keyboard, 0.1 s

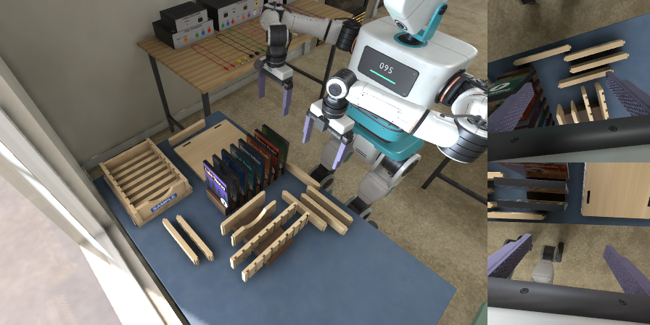R 106 667 856, 2 100 -1, -58 2 81, 128. L 247 676 613, 0 100 0, 56 0 -83, 128. Base. Camera 1693, -1 77 64, 100 1 0

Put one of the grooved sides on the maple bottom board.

R> a1 r1
